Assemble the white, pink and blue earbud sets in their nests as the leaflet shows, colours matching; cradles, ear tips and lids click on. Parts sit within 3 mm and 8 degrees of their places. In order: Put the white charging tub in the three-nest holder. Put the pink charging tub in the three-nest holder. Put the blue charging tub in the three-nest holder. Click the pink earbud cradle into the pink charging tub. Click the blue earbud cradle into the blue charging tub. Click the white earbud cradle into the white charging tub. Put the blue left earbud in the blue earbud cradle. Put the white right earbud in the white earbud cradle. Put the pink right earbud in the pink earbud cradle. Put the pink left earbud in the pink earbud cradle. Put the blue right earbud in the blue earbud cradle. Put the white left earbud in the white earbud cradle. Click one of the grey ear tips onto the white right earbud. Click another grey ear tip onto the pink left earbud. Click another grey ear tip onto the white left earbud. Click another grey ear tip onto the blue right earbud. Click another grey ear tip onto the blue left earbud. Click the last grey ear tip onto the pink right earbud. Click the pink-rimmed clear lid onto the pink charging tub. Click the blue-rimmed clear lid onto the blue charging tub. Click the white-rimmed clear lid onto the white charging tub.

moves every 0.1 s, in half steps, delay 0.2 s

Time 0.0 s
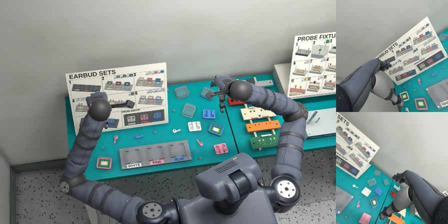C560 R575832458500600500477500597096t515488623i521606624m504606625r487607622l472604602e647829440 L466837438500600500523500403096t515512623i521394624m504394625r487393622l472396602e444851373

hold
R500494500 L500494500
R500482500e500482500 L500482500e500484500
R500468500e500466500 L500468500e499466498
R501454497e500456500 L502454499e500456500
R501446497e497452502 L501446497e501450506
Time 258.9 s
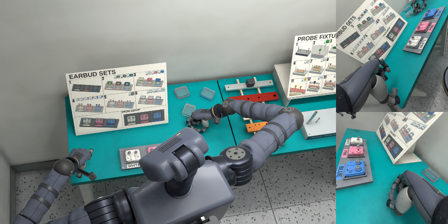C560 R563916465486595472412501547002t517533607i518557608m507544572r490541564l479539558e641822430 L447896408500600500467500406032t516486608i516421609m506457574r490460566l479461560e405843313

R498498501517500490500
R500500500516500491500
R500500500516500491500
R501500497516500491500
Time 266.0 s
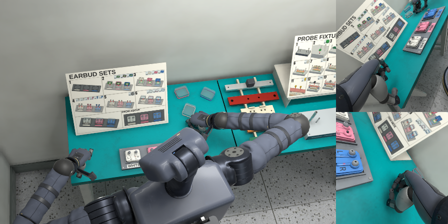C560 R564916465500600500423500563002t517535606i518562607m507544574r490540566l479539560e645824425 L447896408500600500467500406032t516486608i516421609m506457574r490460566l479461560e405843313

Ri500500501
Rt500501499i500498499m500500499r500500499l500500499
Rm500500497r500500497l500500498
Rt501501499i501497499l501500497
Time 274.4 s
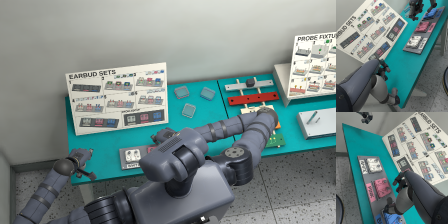C560 R525900434500600500422500563027t518519611i516578615m506543581r490540566l479539560e622840439 L447896408500600500467500406032t516486608i516421609m506457574r490460566l479461560e405843313

Ri504506499m501540508
Rt499495499i502502499m501518499
Rm500508500
Rm500503500
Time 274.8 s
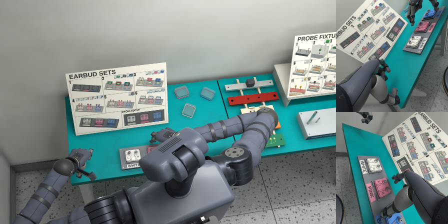C560 R525900434500600500422500563095t516490623i522602625m506599626r490540566l479539560e622840439 L447896408500600500467500406032t516486608i516421609m506457574r490460566l479461560e405843313

R505498504t500512501i501496499m500492500
R513498515500504500500t500517502i501491500m500488500
R525498532500506500500t500515501m500488500
R541496553500510500500t500505500i500491500m500488500
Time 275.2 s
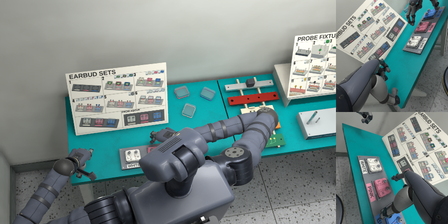C560 R526900434500600500422500563096t515491624i523601626m506604625r490540566l479539560e623839439 L447896408500600500467500406032t516486608i516421609m506457574r490460566l479461560e405843313

R550496568500514500500t500503500i500496500m500495500
R549498576500514500500t500502500i500497500m500495500
R548500581500514500500t500504500i500501500m500499500l500500499e532464487
R544502583500516500500t500501500i500500499m500498500l500499500e523468492
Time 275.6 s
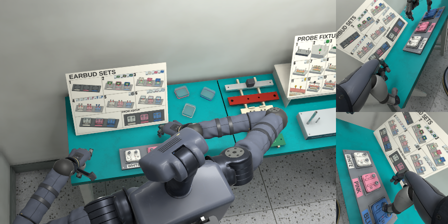C560 R534899445501600500427501569070t515504625i524589626m506589625r490540566l479539560e630834436 L447896408500600500467500406032t516486608i516421609m506457574r490460566l479461560e405843313

R539504586500516500500t500502500i500499500l500500499
R534504589500514500500t500499500i500499500l501500500
R530504591503514501500i500499500
R524506592503516501500i500499500
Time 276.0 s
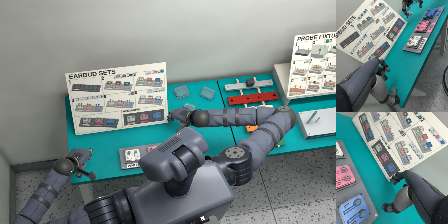C560 R544900465500600499437501577066t515507625i524588625m506587625r490540566l478539559e636827434 L447896408500600500467500406032t516486608i516421609m506457574r490460566l479461560e405843313

R519506590500516500500
R512504592500514500500
R507504595502514499500
R503508595502516499500e459504530
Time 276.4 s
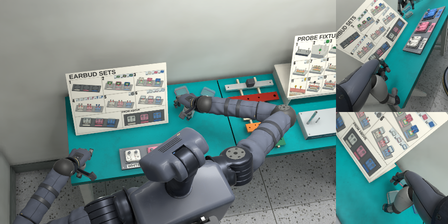C560 R549901483500600499445501583066t515506625i524588625m506587625r490540566l479539559e634827435 L447896408500600500467500406032t516486608i516421609m506457574r490460566l479461560e405843313

R500512590500516500500
R495512581500514500500
R492510568502510499500
R493506550503508501500
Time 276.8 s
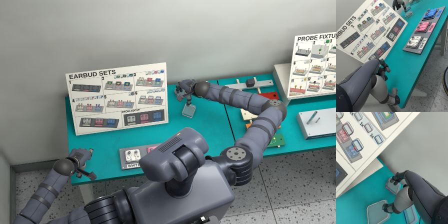C560 R550903506500600499456501590066t515506625i524587625m506587625r490540566l479539559e623829443 L447896408500600500467500406032t516486608i516421609m506457574r490460566l479461560e405843313

R496504530
R500502512502502499500
hold
hold
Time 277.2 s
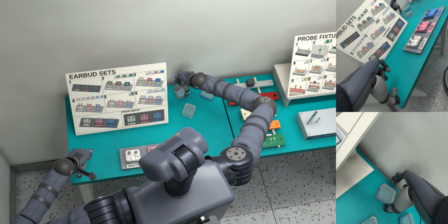C560 R549905515500600499460500592066t515506625i524587625m506587625r490540566l479539559e618830445 L447896408500600500467500406032t516486608i516421609m506457574r490460566l479461560e405843313

hold
hold
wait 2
R502510499
R502518499
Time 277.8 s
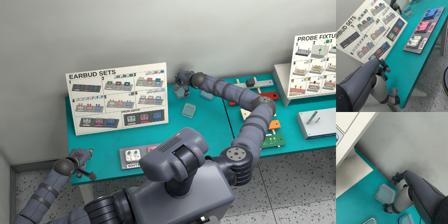C560 R549905515500600500460500592066t515506625i524587625m506587625r490540566l479539559e618830445 L447896408500600500467500406032t516486608i516421609m506457574r490460566l479461560e405843313

R501522497500498500500
R502522499
R502518499
R500512500
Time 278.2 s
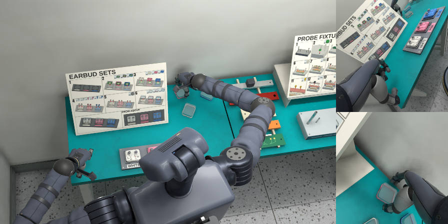C560 R549909515500600500460500592066t515506625i524587625m506587625r490540566l479539559e617832445 L447896408500600500467500406032t516486608i516421609m506457574r490460566l479461560e405843313

hold
hold
hold
Rt500508500i500492500m500492500
